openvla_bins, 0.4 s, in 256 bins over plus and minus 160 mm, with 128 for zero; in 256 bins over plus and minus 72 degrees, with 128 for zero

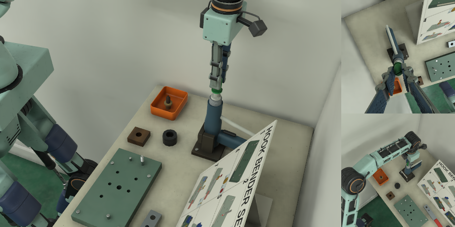R 114 -86 879, 0 73 69, -47 60 -64, 19. Base. Camera 791, 0 -72 -69

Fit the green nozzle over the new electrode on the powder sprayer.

128 138 137 128 128 128 21 128 128 128
